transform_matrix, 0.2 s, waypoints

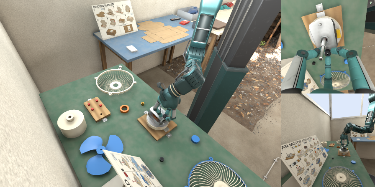R 226 314 891, 0 1 -100, -100 1 0, 21, tips 0 -20 152, 15 9 151, -16 9 151. Base. Camera 342 790 1479, 2 -72 -69, -100 -7 5
matrix: -0.014 -1.000 -0.005 0.226 -1.000 0.014 0.007 0.314 -0.007 0.005 -1.000 0.891; gripper: 0.021; thumb: 0.000 -0.020 0.152; index: 0.015 0.009 0.151; middle: -0.016 0.009 0.151
base: 0.000 0.000 0.000

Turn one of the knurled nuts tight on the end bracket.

matrix: 0.691 -0.723 -0.001 0.226 -0.723 -0.691 -0.001 0.314 0.000 0.001 -1.000 0.891; gripper: 0.024; thumb: 0.000 -0.021 0.153; index: 0.018 0.010 0.153; middle: -0.017 0.010 0.152
base: -0.001 0.000 0.000
